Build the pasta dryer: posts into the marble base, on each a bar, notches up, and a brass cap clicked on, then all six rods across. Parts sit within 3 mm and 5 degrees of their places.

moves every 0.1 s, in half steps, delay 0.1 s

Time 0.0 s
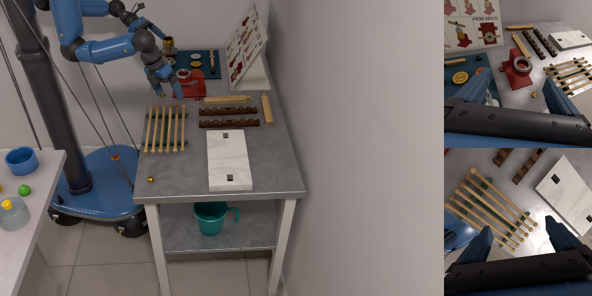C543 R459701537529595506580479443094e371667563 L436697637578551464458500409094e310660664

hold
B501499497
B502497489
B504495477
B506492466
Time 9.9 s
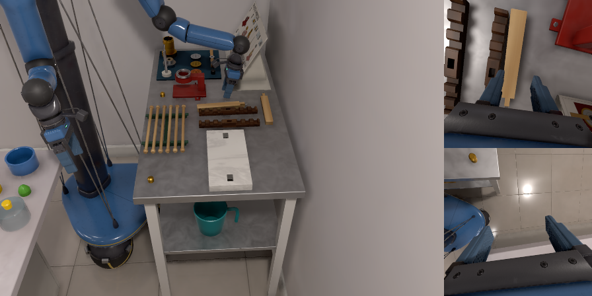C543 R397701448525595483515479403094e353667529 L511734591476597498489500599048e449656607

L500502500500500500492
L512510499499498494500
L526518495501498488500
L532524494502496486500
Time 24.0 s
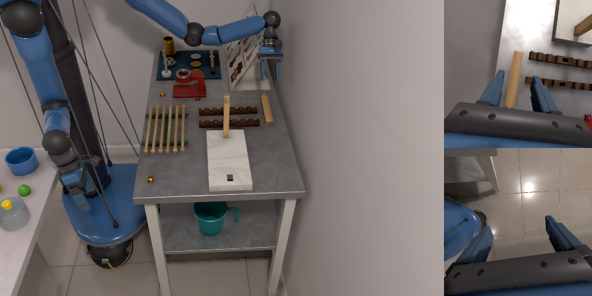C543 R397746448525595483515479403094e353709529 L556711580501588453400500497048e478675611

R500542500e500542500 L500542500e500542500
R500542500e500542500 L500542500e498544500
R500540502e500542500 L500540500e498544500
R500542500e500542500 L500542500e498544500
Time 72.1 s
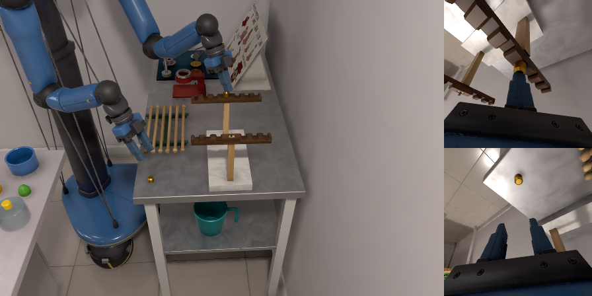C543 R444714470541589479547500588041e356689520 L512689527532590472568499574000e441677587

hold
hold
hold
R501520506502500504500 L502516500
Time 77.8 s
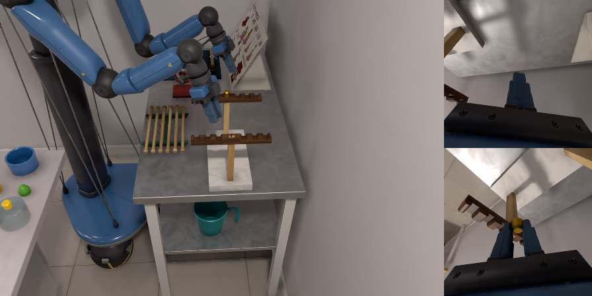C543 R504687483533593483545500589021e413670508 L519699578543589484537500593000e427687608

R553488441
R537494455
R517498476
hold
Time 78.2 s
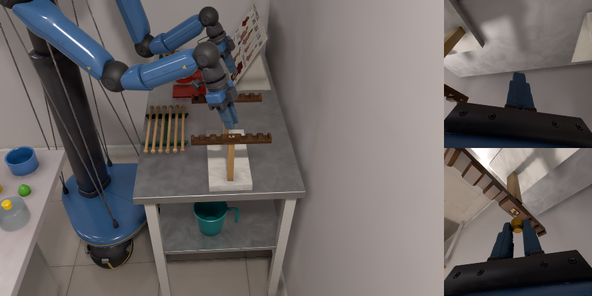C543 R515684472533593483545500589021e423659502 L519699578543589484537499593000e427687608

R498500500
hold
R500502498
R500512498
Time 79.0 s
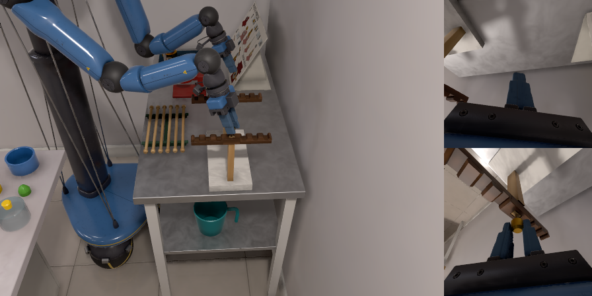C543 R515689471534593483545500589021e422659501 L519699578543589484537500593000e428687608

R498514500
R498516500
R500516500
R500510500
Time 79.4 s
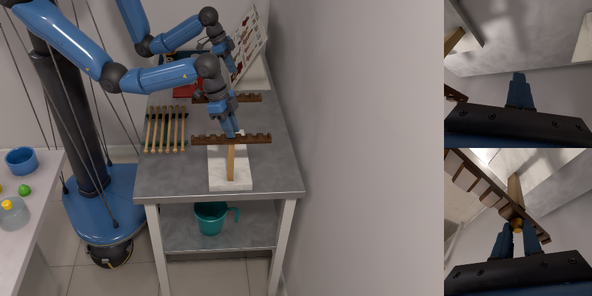C543 R515692471534593483545500589021e421660501 L519699578543589484537500593000e428687608

hold
hold
hold
R500508500500500502510
R498508500500500502508
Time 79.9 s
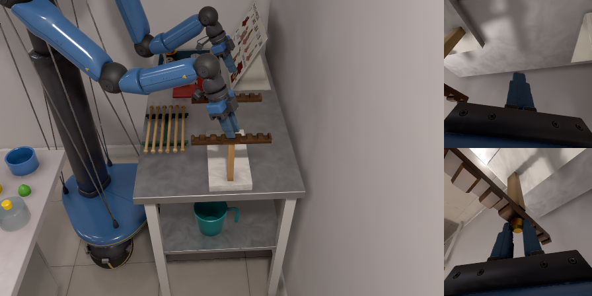C543 R515692471534592483545500589021e421660501 L519699578543589484537500593000e427687608

hold
hold
hold
hold
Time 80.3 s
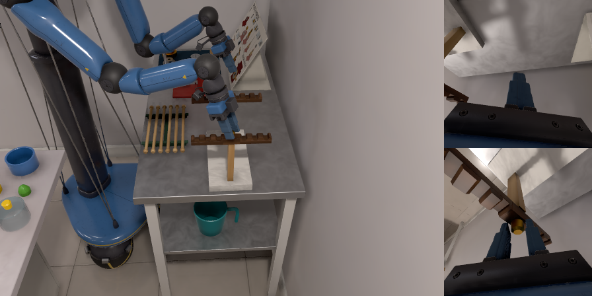C543 R515693471534593483545500589031e421661501 L519699578543589484537500593000e427687608

R500498500
R500486500
R502474500500500498500
R506470497500500496500
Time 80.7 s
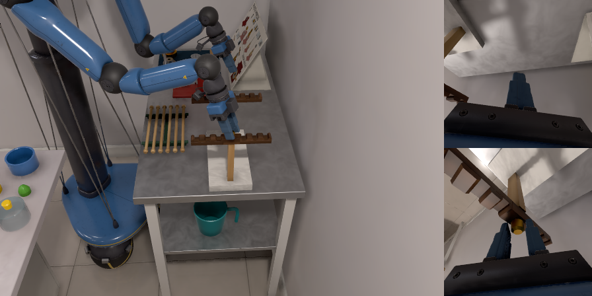C543 R515692471533593483545500589029e422660501 L519699578543589484537500593000e428687608

R508472497497498494500
R506482497
hold
hold
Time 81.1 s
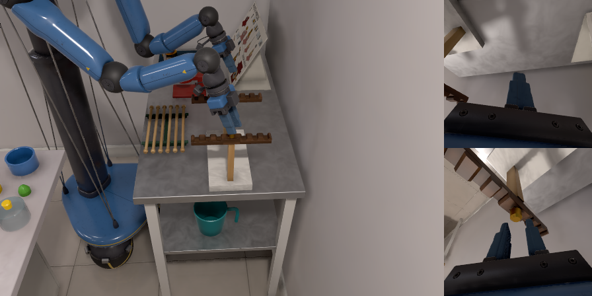C543 R516687470536592482544500590029e422659501 L519699578543589484537500593000e428687608

R500500500500500500471
hold
hold
hold
hold
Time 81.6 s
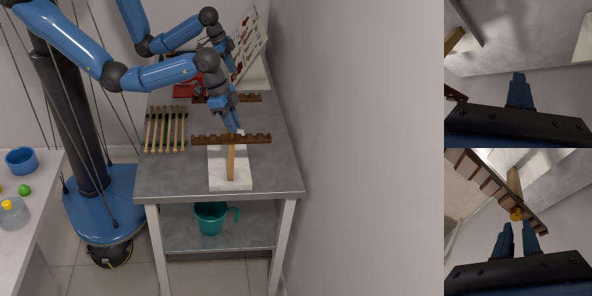C543 R517687470536592482544500590012e422659501 L519699578543589484537500593000e428687608

hold
hold
R500506500
R498514500
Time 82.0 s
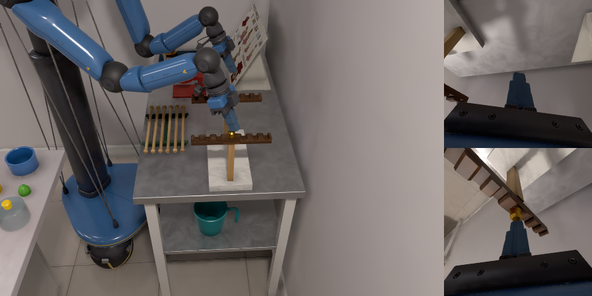C543 R517687470536591482544500590000e422659501 L519699578543589484537500593000e428687608

R498522500
R498528500
R498540500
R498548500
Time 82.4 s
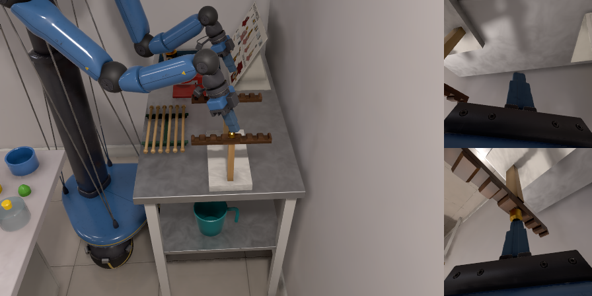C543 R517688471538591482544500590000e422660501 L518699579543589484537500593000e427687608

R498550498
hold
hold
hold
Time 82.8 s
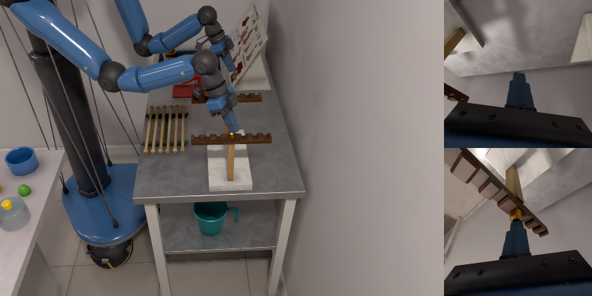C543 R517688471539590481544500590000e421660501 L518699579543589483537500593000e427687608

hold
R498524498
R496500500503502506520
R485480512504506503500
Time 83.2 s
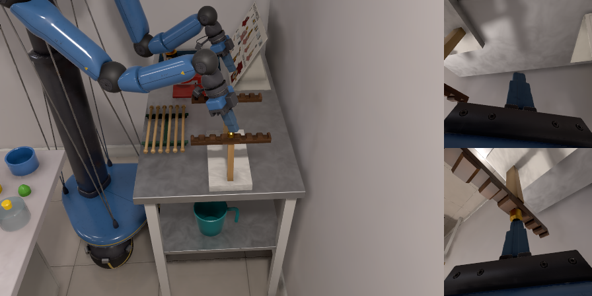C543 R516688471537591482544500590000e421660501 L518699579543589484537500593000e427687608

R465466530506510501500
R440480552510516499500
R423504566512522499500
R418522568512524501500
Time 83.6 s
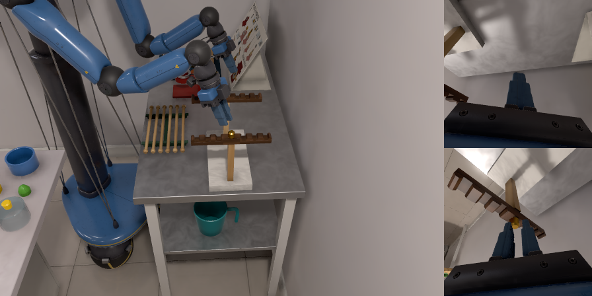C543 R507685478535592484553495585020e418665504 L519699578543589484537500593000e428687608

R421530566512522501500
R425536564514522500500
R425540566514524500500
R423542566514524500500
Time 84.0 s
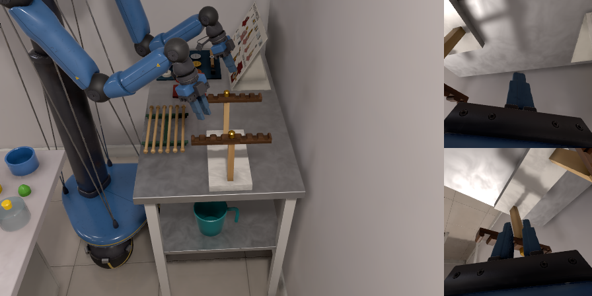C543 R490691493533593487567487574020e404676511 L519699578543589484537500593000e427687608

R423544564514524498500
R425548562514522498500
R427552559514522500500
R428554557514522500500
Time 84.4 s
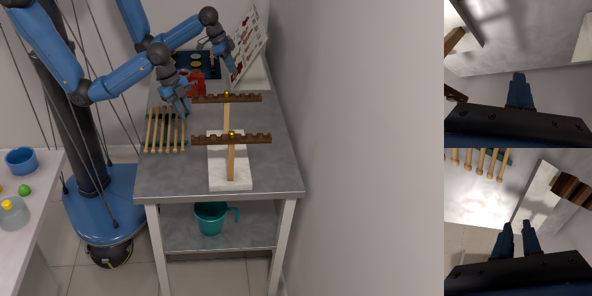C543 R474701507532594490578479559020e387684517 L519699578543589484537500593000e428687608

R430556557514522500500
R430554557514522498500
R428552557514522498500
R427550559514522498500
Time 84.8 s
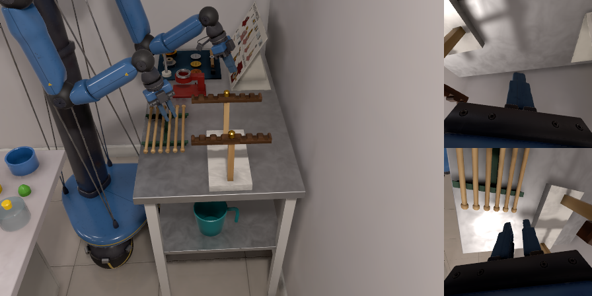C543 R458713519532595494587473542020e368689519 L519699578543589484537500593000e428687608

R429550559514522500500
R429550559514524500500
R429548559514524498500
R429546559512522499500
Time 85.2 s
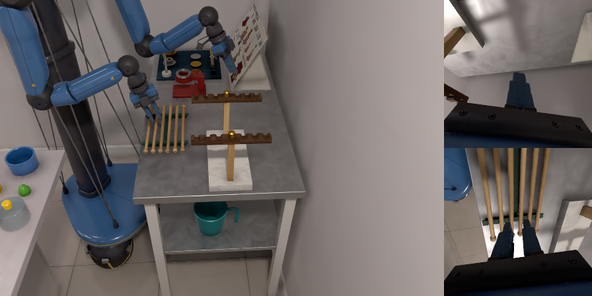C543 R442724533532595498592469523020e350689518 L519699578543589484537500593000e428687608

R432542557512520501500
R447534545512516501500
R461524531508512499500
R480514517504506500500
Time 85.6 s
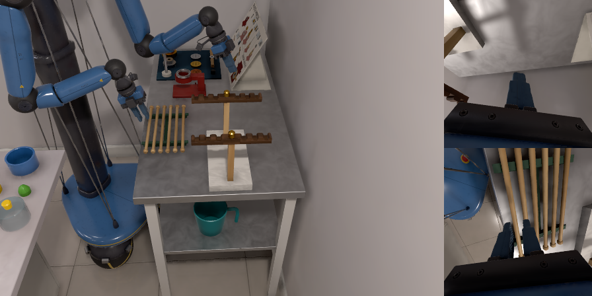C543 R429733543532595501594468508020e338687511 L519699578543589484537500593000e428687608

hold
hold
R500498500
R500502500
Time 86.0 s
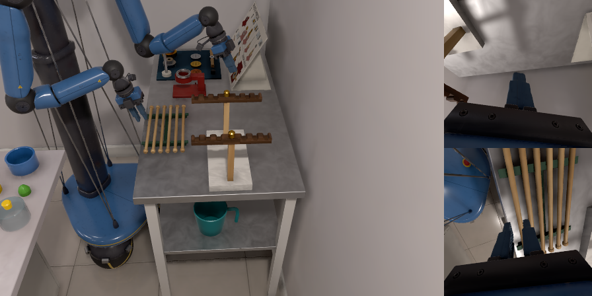C543 R428734545533595502594467506020e337687509 L519699578543589484537500593000e428687608

R506516501
R514532502
R520544502
R520550502
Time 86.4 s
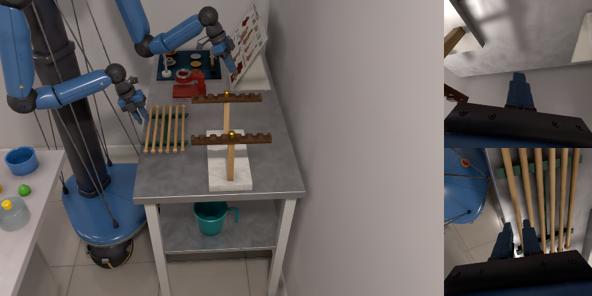C543 R430739545533595502594467506020e338687510 L519699578543589484537499593000e428687608

R516542502
R510528501
R504514500
hold
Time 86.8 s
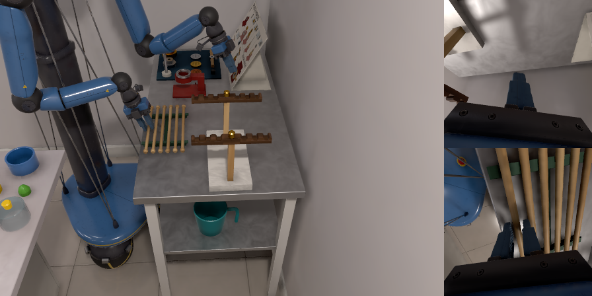C543 R433747545532595502594468506020e341688512 L519699578543589484537500593000e428687608

R500500500500502500500
hold
hold
R500500500500500500480
hold
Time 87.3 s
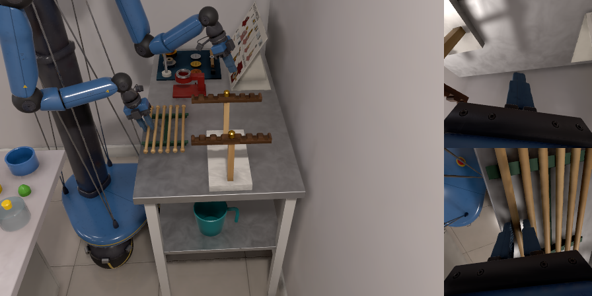C543 R433747545532595502594468505020e341688512 L519699578543589484537500593000e428687608

hold
hold
hold
hold
R500494500
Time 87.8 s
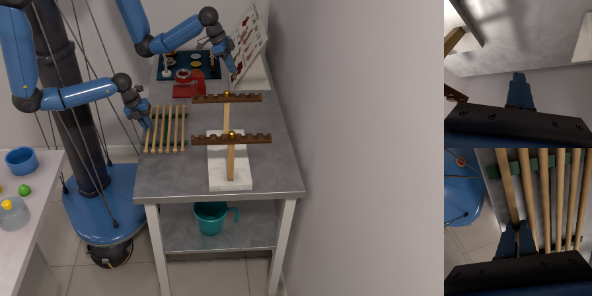C543 R433747545532595502594467505011e341688512 L519699578543589484537500593000e428687608

R496476497
R495456493
R515440478502500498500
R540432463501500496500
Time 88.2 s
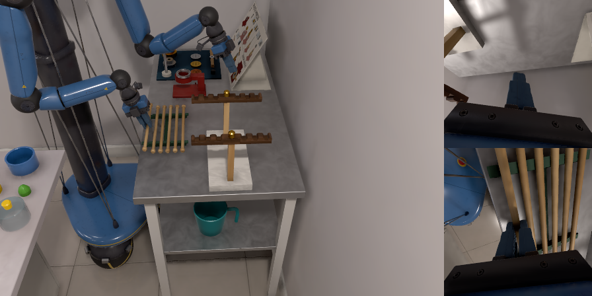C543 R432742545533595502594467505011e340688511 L519699578543589484537500593000e428687608

R555428457499500494500
R559428455497500494500
R559428455499500494500
R557428457499500494500
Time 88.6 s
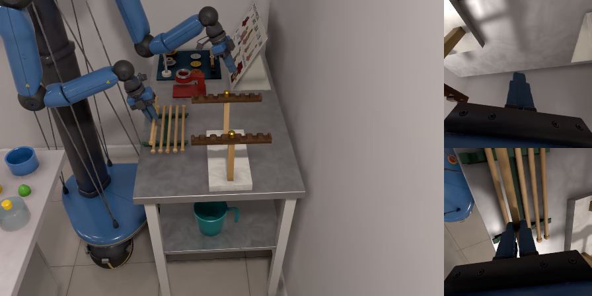C543 R443727536536593502593464505011e345689516 L519699578543589484537500593000e427687608

R555426457
R553424459499500494500
R553422459499500494500
R553422459497500494500
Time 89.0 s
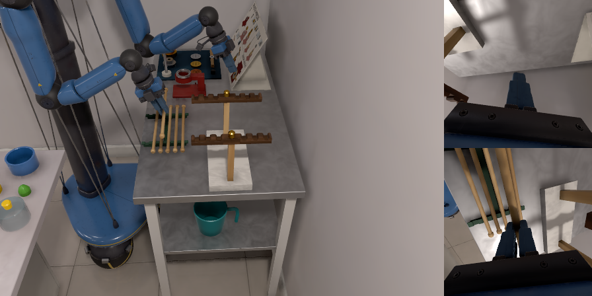C543 R455710526540592502591460505011e359690519 L519699578543589484537500593000e427687608

R556422461
R558428461500500496500
R567438458500500496500
R575452455500500496500
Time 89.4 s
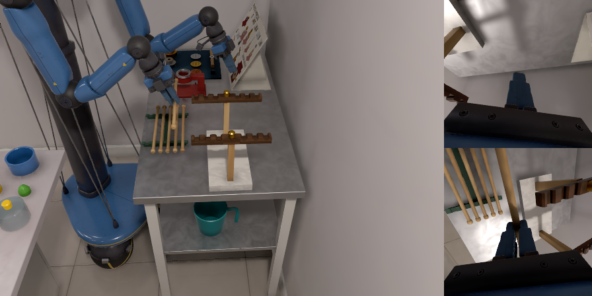C543 R467694517543590502590457506011e377687518 L519699578543589484537500593000e427687608

R583470454
R587486455502500498500
R586502459
R580514464
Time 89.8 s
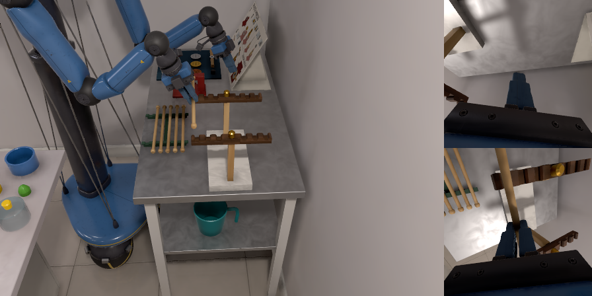C543 R485687507544590502589456506011e395681514 L519699578543589484537499593000e427687608

R565518474500502498500
R546518482
R523512491
R504504500502500500500
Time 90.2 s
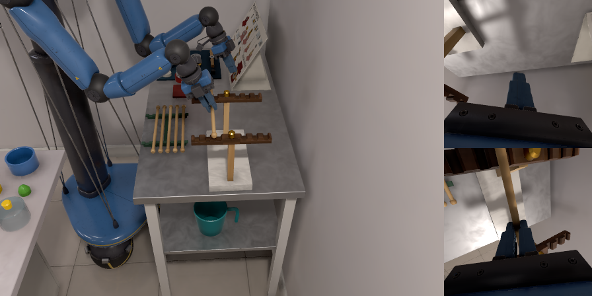C543 R500690501545589502589455505011e404676511 L519699578543589484537499593000e427687608

hold
R498498500500500500500
R502502500
R508510501
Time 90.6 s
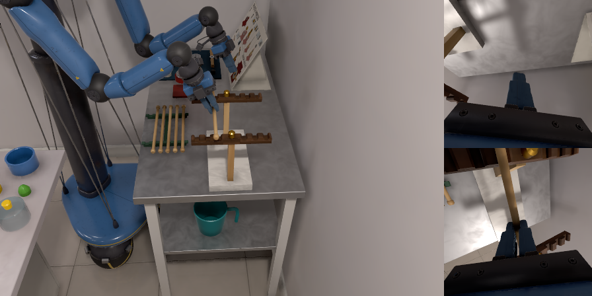C543 R500690500545589503589455505011e405676511 L519699578543589484537500593000e427687608

R514518500
R512522501
R506520501
R500516500
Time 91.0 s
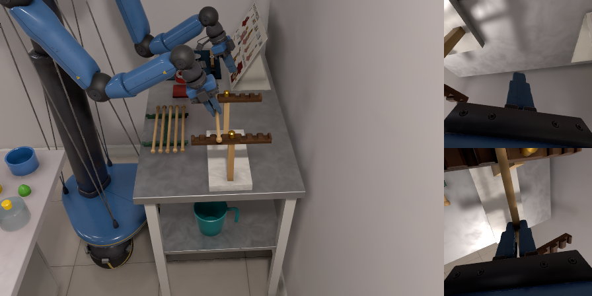C543 R503694500545590503589455505011e405675511 L519699578543589484537500593000e428687608

R498512500
R498508500
R500502500
hold
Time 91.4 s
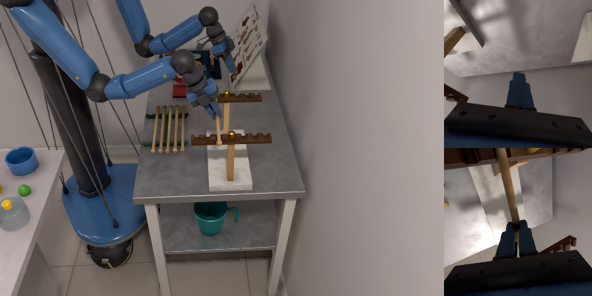C543 R503697500545589503589455505011e404676511 L519699578543589484537500593000e428687608

hold
hold
R500498500500500500510
R500498500500500500509
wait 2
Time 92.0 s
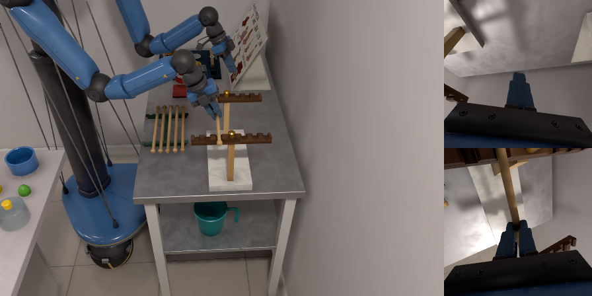C543 R503697500545589503589455505011e404676511 L519699578543589484537500593000e428687608

hold
hold
R490490501
R474470501
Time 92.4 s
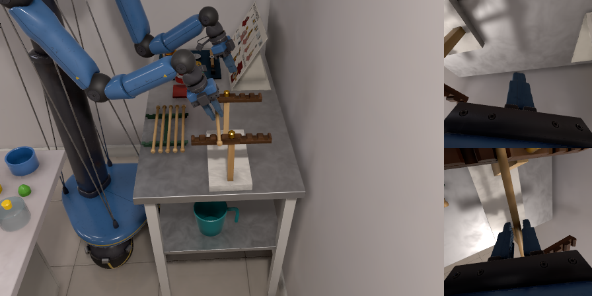C543 R503697500545589503589455505020e404676511 L519699578543589484537500593000e428687608

R451478510
R426510523498500502500
R412536535
R408546541500500502500
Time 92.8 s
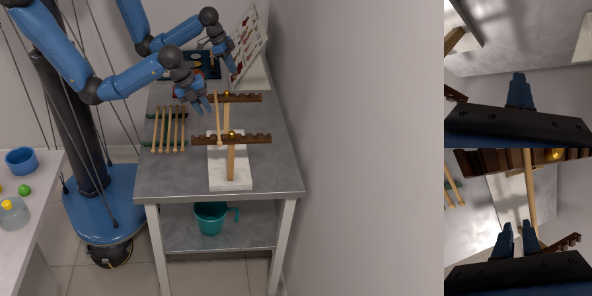C543 R490696504544590502590456505020e397680513 L519699578543589484537500593000e428687608

R411550543
R415552547500500504500
R419554550
R424556556500500504500
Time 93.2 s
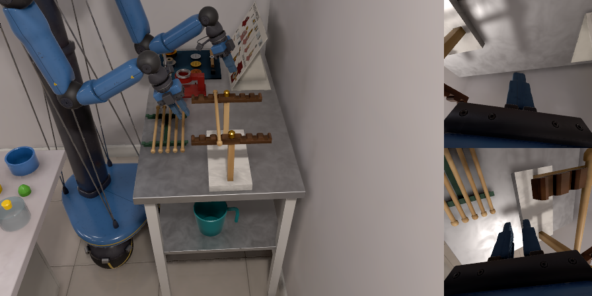C543 R471706514543590502590457505020e377687517 L519699578543589484537500593000e428687608

R427556559500500504500
R427556563500500504500
R427556563500500504500
R427554563500498504500
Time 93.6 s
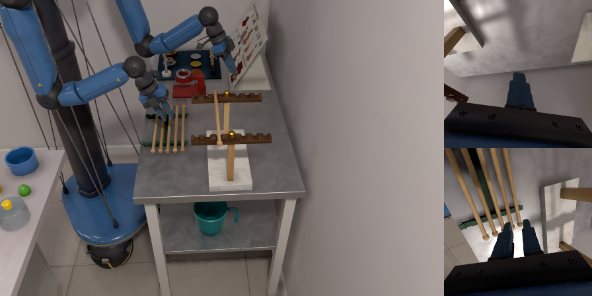C543 R455719527540592502591460505020e358690519 L519699578543589484537500593000e428687608

R429552563
R431550561500500502500
R438544554500500504500
R451534540
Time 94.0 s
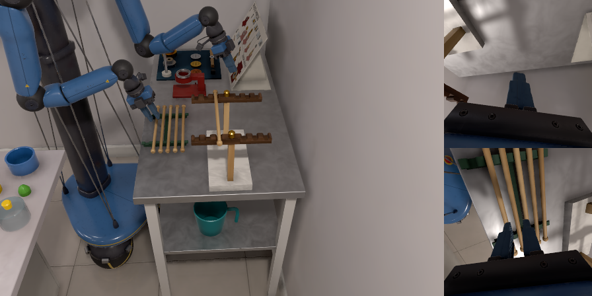C543 R439730541538592502592462505020e343688515 L519699578543589484537500593000e428687608

R469520526
R487508512
hold
hold
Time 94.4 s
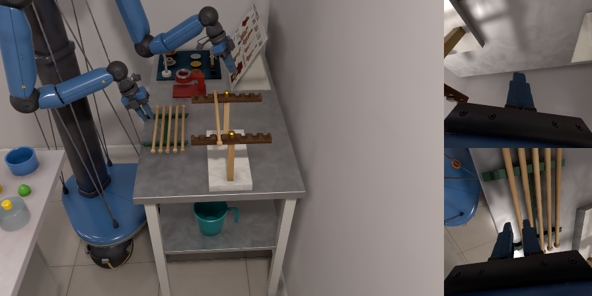C543 R434734545538593502592462505020e340687511 L519699578543589484537500593000e428687608

hold
R508516501
R516534500
R522544501
R522548501
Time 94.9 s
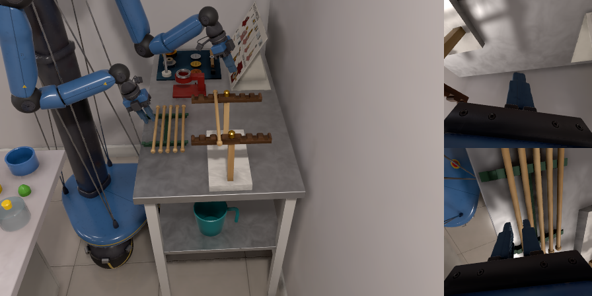C543 R436738545537593502593463505020e341688512 L519699578543589484537499593000e427687608

R518540500
R512528501
R506514501
hold
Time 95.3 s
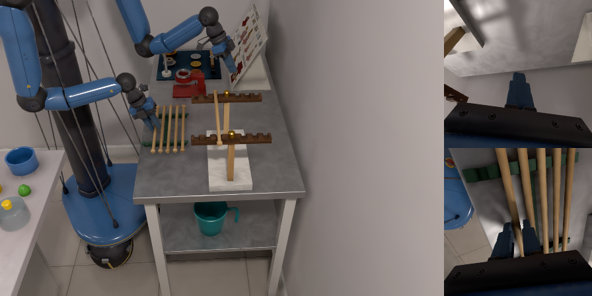C543 R440747546537593502593462505020e344688514 L519699578543589484537500593000e428687608

hold
R498498500500500500480
hold
R500500500
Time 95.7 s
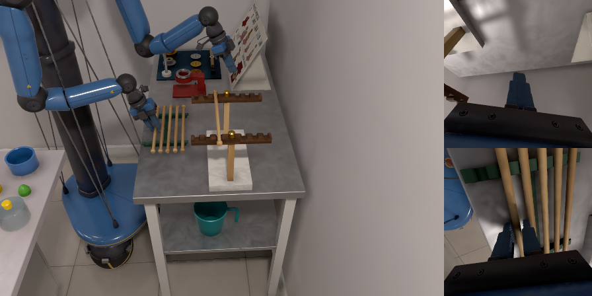C543 R440747546538593502593462505019e344688514 L519699578543589484537500593000e428687608

hold
R500496500
R494474497
R491448493
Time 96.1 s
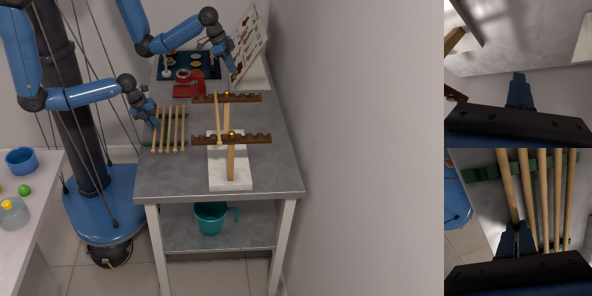C543 R440746546537593502593462505011e344688514 L519699578543589484537500593000e427687608

R508426483502500498500
R529412472501500496500
R542406467499500494500
R548406466
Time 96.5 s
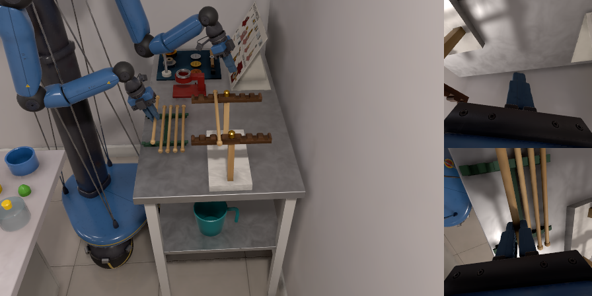C543 R443729541540592503592460505011e344688515 L519699578543589484537499593000e428687608

R552408465500500496500
R554410465499500494500
R558414467
R562416466500500496500
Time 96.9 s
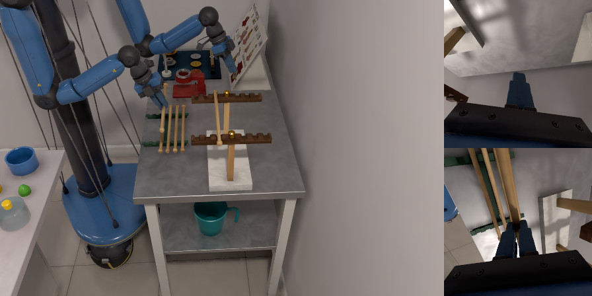C543 R454709533543590503590457505011e355690519 L519699578543589484537500593000e427687608

R566420466500500496500
R573424467
R581430468498500498500
R587438471
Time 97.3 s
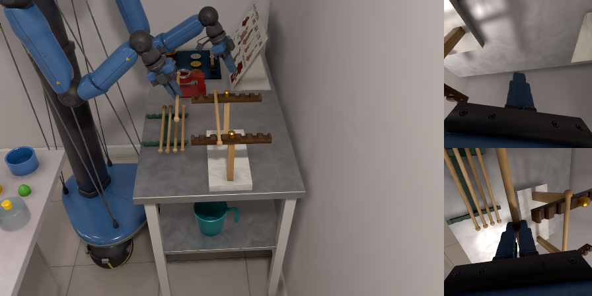C543 R470692526545589503589455506011e376688520 L519699578543589484537499593000e427687608

R591450473
R598460474
R602472473
R603484471
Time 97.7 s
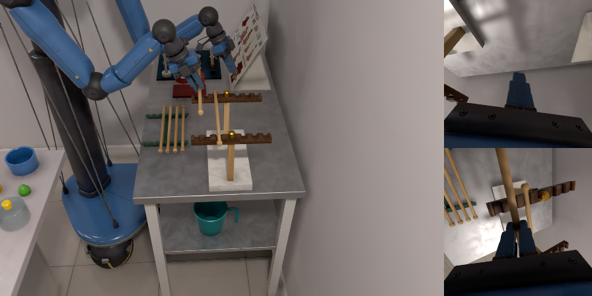C543 R490682520545589502589455506011e399680519 L519699578543589484537499593000e427687608

R603496469
R603504467
R601516466
R600524464500500496500
